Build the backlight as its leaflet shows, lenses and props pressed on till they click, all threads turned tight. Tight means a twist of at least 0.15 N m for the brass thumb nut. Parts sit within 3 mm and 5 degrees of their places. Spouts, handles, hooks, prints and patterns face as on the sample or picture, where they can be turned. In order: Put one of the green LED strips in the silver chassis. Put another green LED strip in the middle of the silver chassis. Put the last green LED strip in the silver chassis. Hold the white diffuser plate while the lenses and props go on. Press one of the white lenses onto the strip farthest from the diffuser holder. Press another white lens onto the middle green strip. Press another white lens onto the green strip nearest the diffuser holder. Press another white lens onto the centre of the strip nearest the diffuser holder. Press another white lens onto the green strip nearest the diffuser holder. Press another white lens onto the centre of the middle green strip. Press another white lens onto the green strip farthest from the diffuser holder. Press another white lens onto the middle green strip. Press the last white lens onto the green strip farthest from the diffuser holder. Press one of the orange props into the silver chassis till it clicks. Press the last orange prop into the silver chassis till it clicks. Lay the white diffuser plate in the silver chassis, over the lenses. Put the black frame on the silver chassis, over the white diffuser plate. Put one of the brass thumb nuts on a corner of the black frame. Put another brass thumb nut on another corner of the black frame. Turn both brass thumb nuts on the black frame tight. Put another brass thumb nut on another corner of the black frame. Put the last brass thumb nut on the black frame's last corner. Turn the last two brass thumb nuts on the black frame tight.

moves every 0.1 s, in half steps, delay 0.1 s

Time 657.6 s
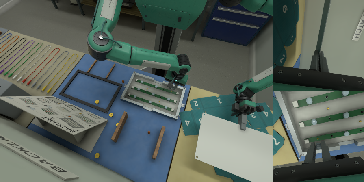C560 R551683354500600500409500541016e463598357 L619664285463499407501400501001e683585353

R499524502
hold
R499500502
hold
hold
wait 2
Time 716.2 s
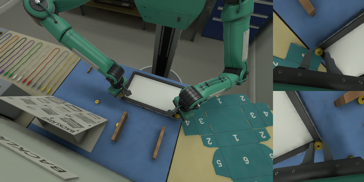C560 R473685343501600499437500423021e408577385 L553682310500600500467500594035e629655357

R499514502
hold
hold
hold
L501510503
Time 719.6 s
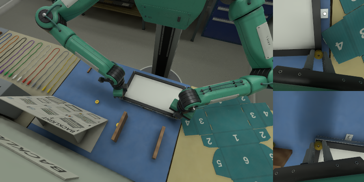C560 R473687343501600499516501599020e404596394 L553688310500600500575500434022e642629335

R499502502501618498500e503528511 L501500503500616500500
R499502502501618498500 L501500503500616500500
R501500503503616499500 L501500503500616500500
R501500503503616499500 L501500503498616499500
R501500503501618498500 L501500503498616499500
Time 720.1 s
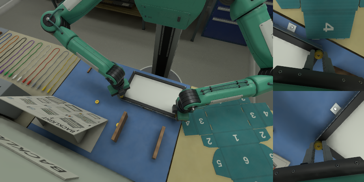C560 R473687343501600499593500536020e403603399 L553688310500600500481500402022e643621329

R501500503501618498500e503530516 L501500503498614499500
R501500503501616498500 L501500503498614499500
R501500503501616498500 L501500503498616499500
R501500503501616498500 L501500503500616500500
R501500503501616498500e508530515 L501500503499616502500
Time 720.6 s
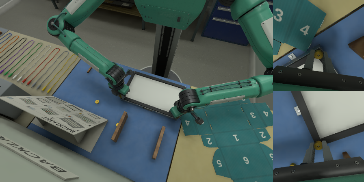C560 R473687343500600499577499436020e404612403 L553688311501600500406501467022e643615325

R503500503501614498500 L501500503499616502500
R504500501501616498500 L501500503500616500500
R504500501501610498500 L501500503498610499500e492476485
R504500501501584498500 L501500503499584502500
R504500501501554498500 L501500503500554500500
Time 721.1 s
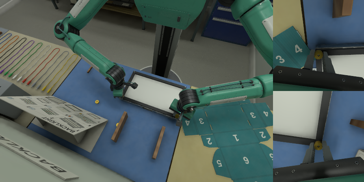C560 R473687343500600499484499401020e407620408 L554688311501600500423500564022e642608322

R504500501501538498500 L501500503500538500500
R502500501501536498500 L501500503500536500500
R504500501501536498500 L501500503500536500500
R506498500499534497500e524550523 L501500503500536500500
R504500501501526498500e536568533 L501500503500526500500
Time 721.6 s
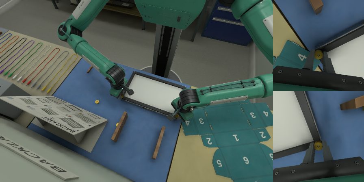C560 R473687343500600499446499416020e408624410 L554688310500600500456500590022e641606320

L501500503500512500500
hold
hold
R502498501500500500500 L502498501500500500500
hold
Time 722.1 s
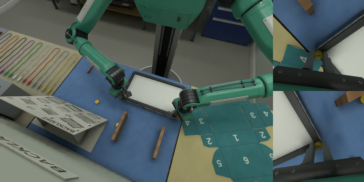C560 R473687344500600499436500423020e412633414 L554688310500600500467500594022e641605320

hold
hold
R501498503500498500511 L501498503500498500510
hold
hold
L498498499
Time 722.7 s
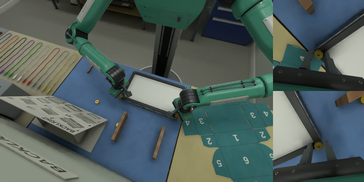C560 R473687344500600500436500423031e412633414 L554688311500600500467500594032e641605320

R499500502500496500500 L497498501500494500500
R500500500498458499500 L499498502500458500500
R502500501498414499500 L499498504500414500500
R500498500500390500500 L499498502500390500500
R501498503500386500500 L499500502500386500500
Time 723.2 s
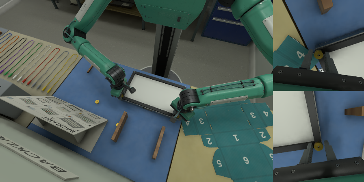C560 R473688343501600499472499404031e411630413 L554688311500600500432500573032e642607321

R499498502498384499500 L499500502501384498500
R499498502498384499500e484460478 L501498503501384498500
R499498502500384500500 L499498502500386500500
R499498502499384502500 L499498502500386500500e501520511
R501498503498386499500 L499498502500384500500
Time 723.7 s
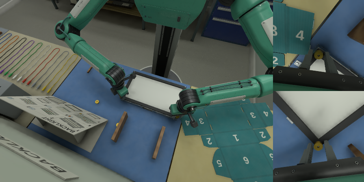C560 R473688343501600500569499428031e407620408 L554688311500600500402501478032e643614325

R499498502498386499500 L501498503500384500500
R499498502500384500500 L501500503500384500500
R499498502499384502500 L499498502500384500500
R500498500498386499500e495462477 L499498502500384500500
R501498503498386499500 L499498502501386498500
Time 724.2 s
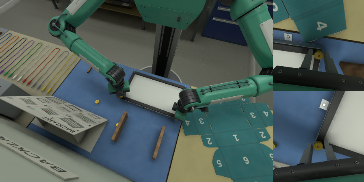C560 R473688343500600499597500524031e405612403 L554688311500600500470500404032e643620329

R499498502500384500500 L499498502502386501500e495524515
R501498503500384500500 L499498502500384500500
R499498502498384499500 L502500501500384500500
R501500503498386499500 L501500503500384500500
R499498502499386502500 L499498502500386500500
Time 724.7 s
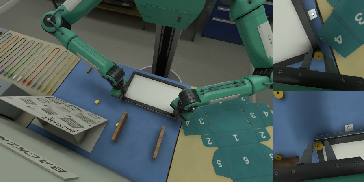C560 R473688343501600499528501596031e404604399 L554688311500600500568500427032e643628334

R499498502499384502500 L499498502500386500500
R499498502500384500500e502468480 L500498500500384500500e489532522
R499498502500384500500 L499498502502384501500
R500498500500384500500 L500498500500384500500
R501498503500386500500 L499500502500386500500
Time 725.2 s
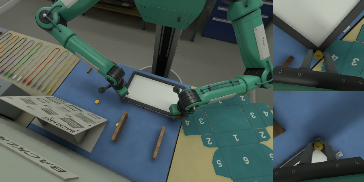C560 R473688343501600499430501572031e404596394 L554688310500600500598500522032e641636341

R501498503498386499500 L499498502500386500500
R499498502498384499500e506470481 L501498503500384500500e478538535
R499498502499384502500 L501498503500384500500
R499498502499386502500 L499500502500386500500
R501500503500386500500 L499500502500386500500
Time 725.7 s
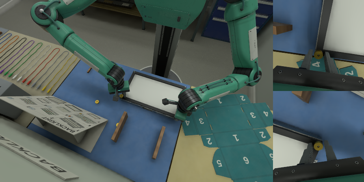C560 R473688343501600499403500476031e405588390 L554688311500600500530500595032e636647350

R499498502500390500500 L499498502501390498500e462540540
R499498502500426500500 L501498503500426500500
R500498500500470500500 L500498500500470500500
hold
R501498503500500500469 L499498502500500500468
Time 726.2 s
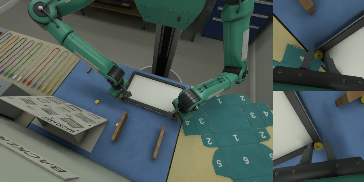C560 R473688343501600500437500423031e407584387 L554688311500600500466500594032e629655359

hold
hold
hold
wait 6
R501498503500546500500 L499498502498548499500
R501498503500594500500 L499498502498594499500
